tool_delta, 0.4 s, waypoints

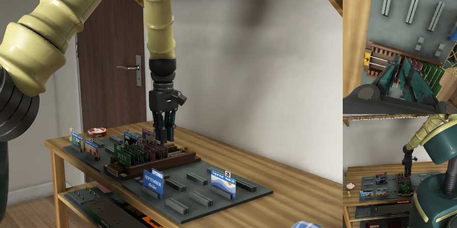R -30 425 1460, 0 100 0, -83 0 -56, 13. Camera 541, 0 24 97, 100 2 0

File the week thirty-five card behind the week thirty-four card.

R435474470500502500511
